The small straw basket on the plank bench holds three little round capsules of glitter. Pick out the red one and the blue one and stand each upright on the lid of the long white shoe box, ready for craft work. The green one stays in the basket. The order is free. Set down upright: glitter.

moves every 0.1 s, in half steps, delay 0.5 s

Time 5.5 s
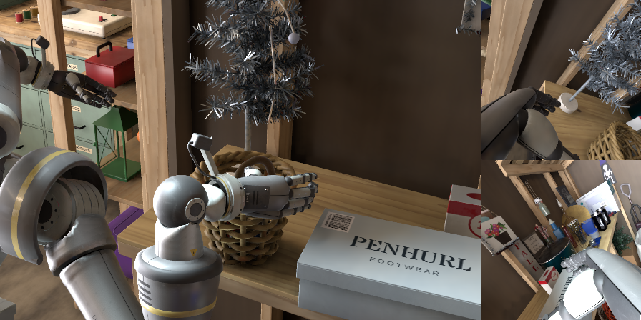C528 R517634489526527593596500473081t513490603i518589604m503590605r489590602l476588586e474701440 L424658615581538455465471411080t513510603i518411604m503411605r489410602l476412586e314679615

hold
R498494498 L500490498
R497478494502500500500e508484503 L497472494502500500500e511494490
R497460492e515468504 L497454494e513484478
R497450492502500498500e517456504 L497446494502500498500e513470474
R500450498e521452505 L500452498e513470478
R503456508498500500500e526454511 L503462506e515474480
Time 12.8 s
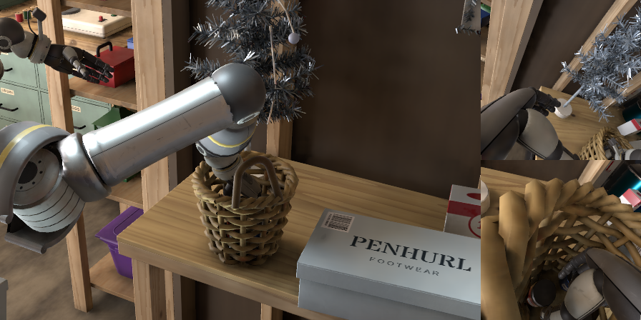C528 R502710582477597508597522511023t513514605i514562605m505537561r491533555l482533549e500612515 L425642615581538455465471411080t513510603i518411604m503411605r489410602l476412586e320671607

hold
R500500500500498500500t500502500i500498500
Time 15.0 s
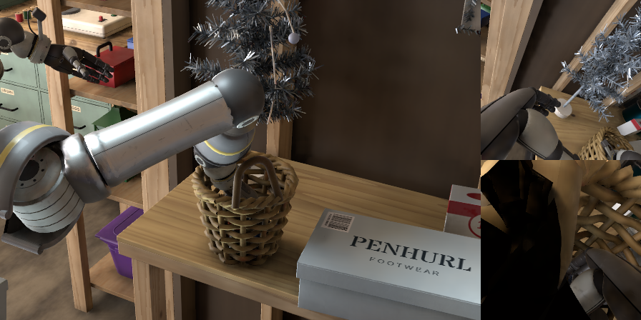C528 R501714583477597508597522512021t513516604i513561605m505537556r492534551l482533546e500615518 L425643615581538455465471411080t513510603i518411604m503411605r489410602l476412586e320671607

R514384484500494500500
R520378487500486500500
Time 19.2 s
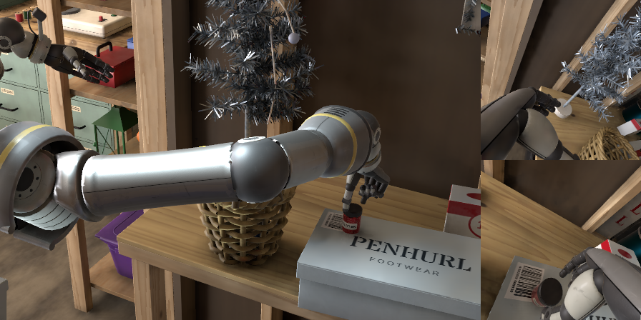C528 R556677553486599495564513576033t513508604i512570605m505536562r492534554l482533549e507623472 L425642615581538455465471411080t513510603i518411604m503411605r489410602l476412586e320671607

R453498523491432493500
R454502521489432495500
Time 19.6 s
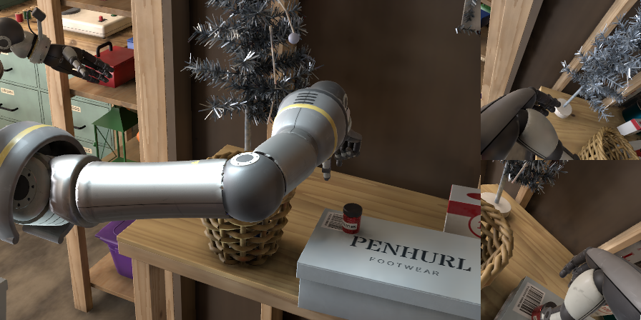C528 R543666558505600497531501595033t513508604i512570605m505536562r492534555l482533550e505625465 L424642615581538455465471411080t513510603i518411604m503411605r489410602l476412586e320671607

R454500521489434493500
R454502519489434491500
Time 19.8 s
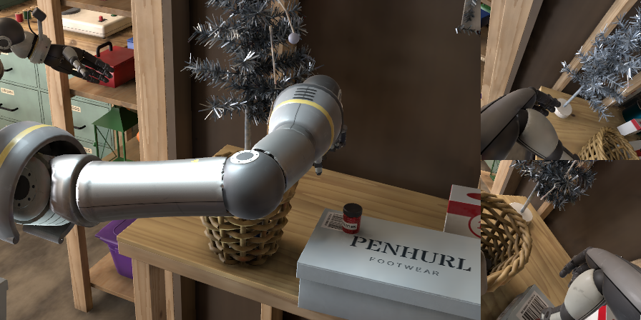C528 R538666561509600495506504600033t513508604i512570605m505536562r492534555l482533550e506624467 L424643615581538455465471411080t513510603i518411604m503411605r489410602l476412586e320671607

R456500518489434491500
R454500519487434492500
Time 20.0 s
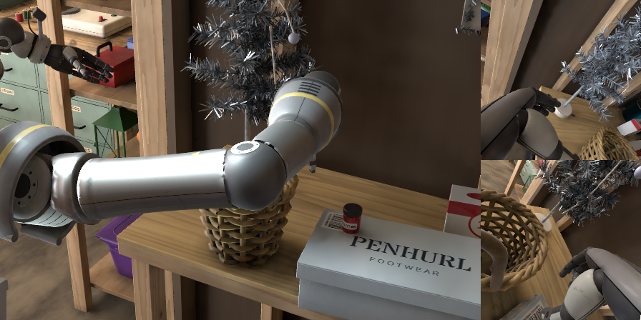C528 R535666562512599494488508599033t513508604i512570605m505536562r492534555l482533550e506621470 L425642615581538455465471411080t513510603i518411604m503411605r489410602l476412586e320671607

R454500519486434490500
R456502518486434490500
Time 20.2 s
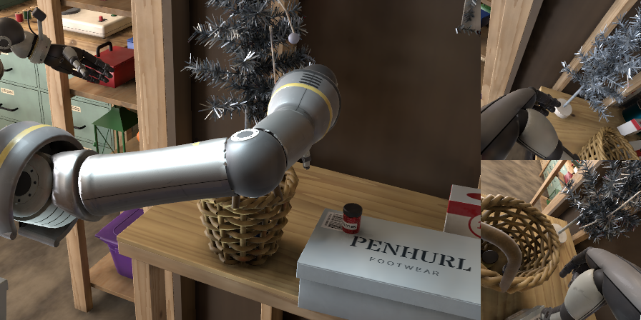C528 R530666564516598493465513593033t513508604i512570605m505536562r492534555l482533550e506619475 L424642615581538455465471411080t513510603i518411604m503411605r489410602l476412586e320671607

R460504518486434490500
R466506515486434490500
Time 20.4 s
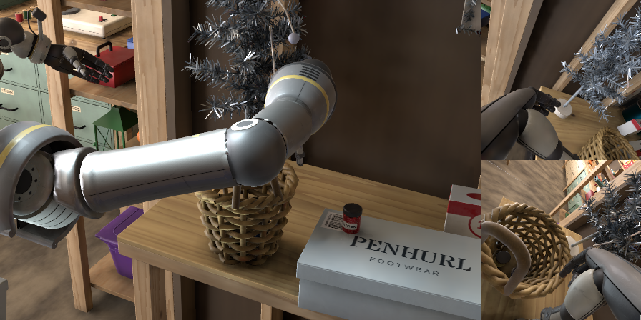C528 R524666567522597493439519577033t513508604i512570605m505536562r492534555l482533550e506617479 L424642615581538455465471411080t513510603i518411604m503411605r489410602l476412586e320671607

R471510512484434490500
R479516509482436490500
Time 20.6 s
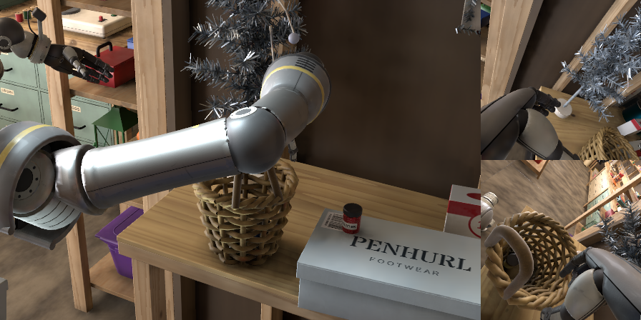C528 R519666569528596494423526558033t513508604i512570605m505536562r492534555l482533550e506614485 L424642615581538455465471411080t513510603i518411604m503411605r489410602l476412586e320671607

R487520506482436490500
R490524503481434491500
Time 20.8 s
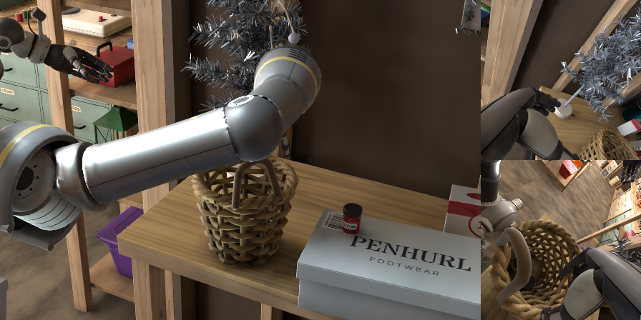C528 R516666570531595496414530542033t513508604i512570605m505536562r492534555l482533550e505613490 L424642615581538455465471411080t513510603i518411604m503411605r489410602l476412586e320671607

R492524501481434491500
R494526501481434493500
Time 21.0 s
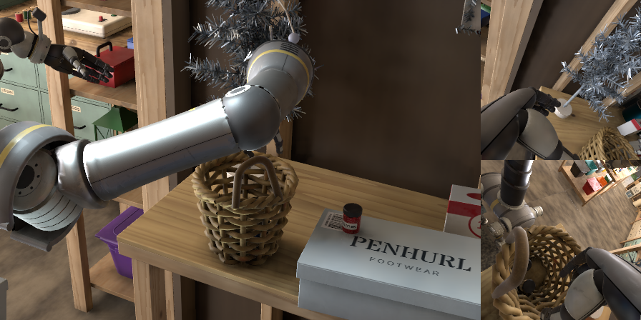C528 R513667572536593499408535518033t513508604i512570605m505536562r492534555l482533550e504611496 L424642615581538455465471411080t513510603i518411604m503411605r489410602l476412586e320671607

R496526501483434492500
R496526501482434490500
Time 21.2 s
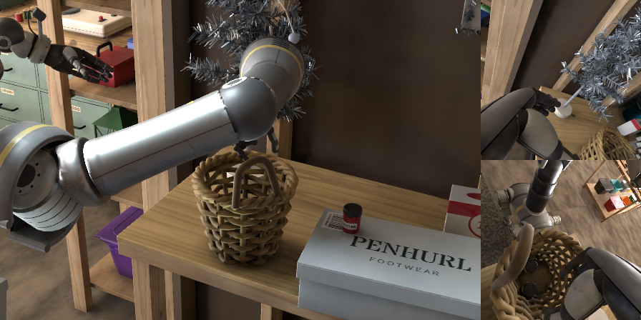C528 R511670573539592503409539487033t513508604i512570605m505536562r492534555l482533550e503611501 L424642615581538455465471411080t513510603i518411604m503411605r489410602l476412586e320671607

R496526501484434490500
R496526501485436492500
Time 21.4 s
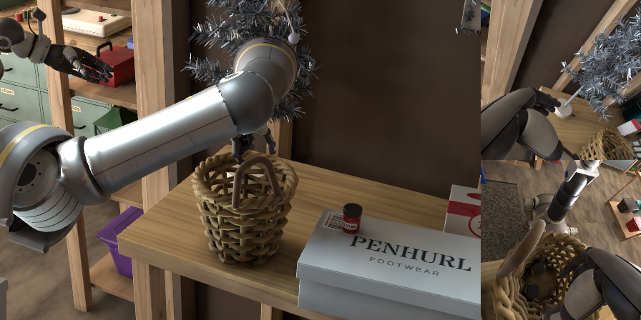C528 R511672573541591505414541468033t513508604i512570605m505536562r492534555l482533550e502610506 L425642615581538455465471411080t513510603i518411604m503411605r489410602l476412586e320671607

R496526501485436494500
R496528501485436494500e502508512
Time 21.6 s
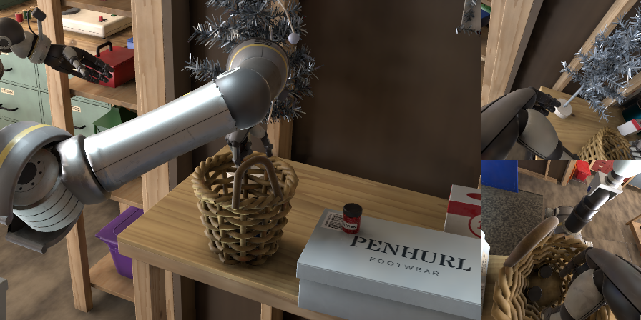C528 R510674573542590510426540446033t513508604i512570605m505536562r492534555l482533550e501610509 L424642615581538455465471411080t513510603i518411604m503411605r489410602l476412586e320671607

R498534502485438496500
R500544502484444500500
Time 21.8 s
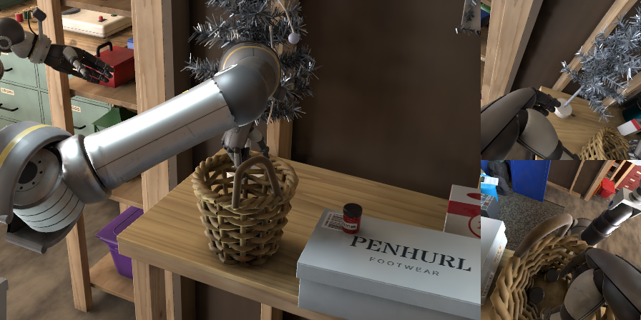C528 R510677573542590514443538427033t513508604i512570605m505536562r492534555l482533550e500610512 L424642615581538455465471411080t513510603i518411604m503411605r489410602l476412586e320671607

R504552501481466509500
R505554503482488515500
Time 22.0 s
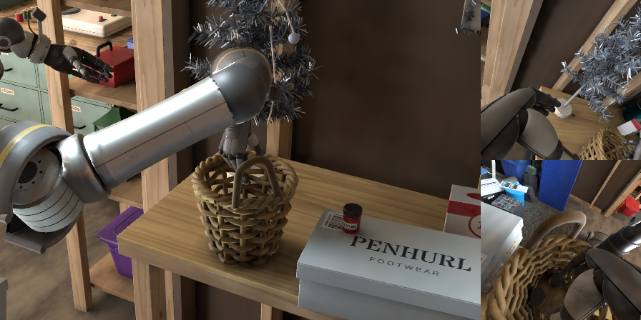C528 R509681574539590520469534411033t513508604i512570605m505536562r492534555l482533550e500610514 L424642615581538455465471411080t513510603i518411604m503411605r489410602l476412586e320671607

R505534503489498510500
R502512500496500503500
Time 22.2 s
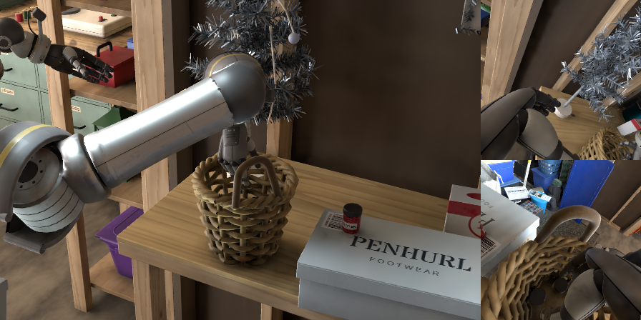C528 R509685574535590524490529405033t513508604i512570605m505536562r492534555l482533550e500612515 L424642615581538455465471411080t513510603i518411604m503411605r489410602l476412586e320671607

hold
hold
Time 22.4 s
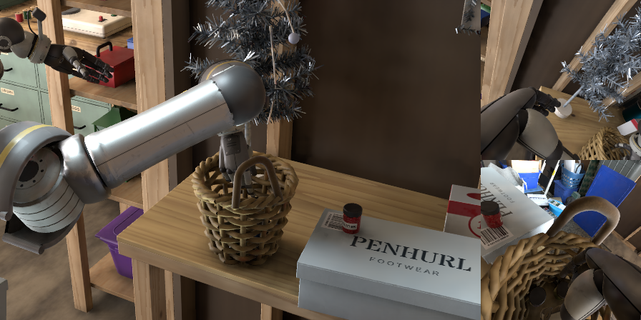C528 R509689574531593522499523403033t513508604i512570605m505536562r492534555l482533550e500614518 L424642615581538455465471411080t513510603i518411604m503411605r489410602l476412586e320671607

R504522501
R510544501
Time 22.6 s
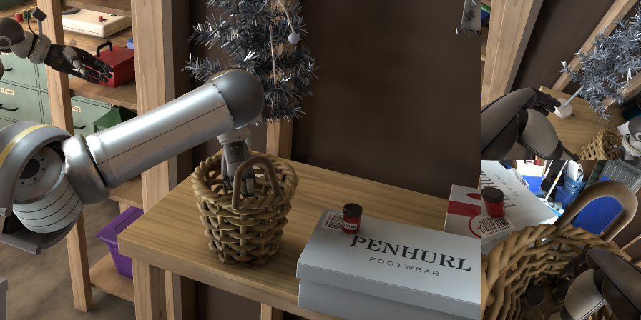C528 R510694574527595517499518402033t513508604i512570605m505536562r492534555l482533550e499617520 L425643616581538455465471411080t513510603i518411604m503411605r489410602l476412586e320671607

R512560500
R514564500
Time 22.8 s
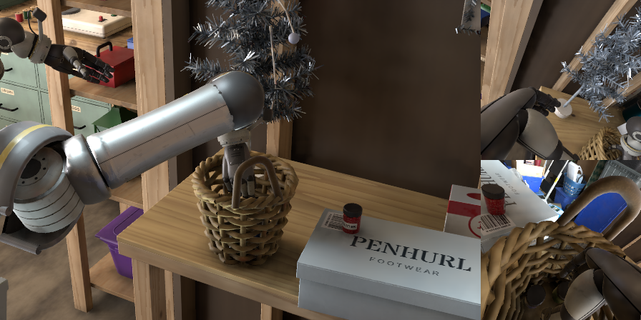C528 R509694574527595517499518402033t513508604i512570605m505536562r492534555l482533550e499617520 L424642615581538455465471411080t513510603i518411604m503411605r489410602l476412586e320671607

R512560500e495522521
R510550501e487504526
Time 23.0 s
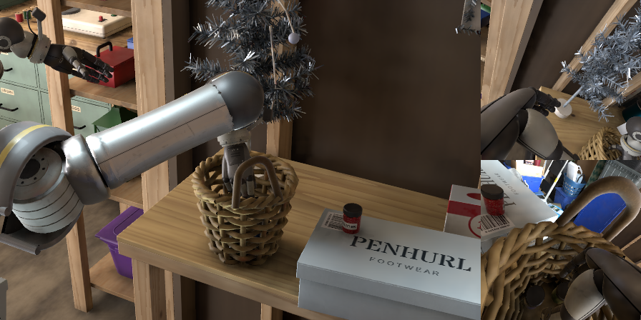C528 R510697574527595517499518402033t513508604i512570605m505536562r492534555l482533550e499617521 L424642615581538455465471411080t513510603i518411604m503411605r489410602l476412586e320671607

R510540501e486498526
R508532499e487498522
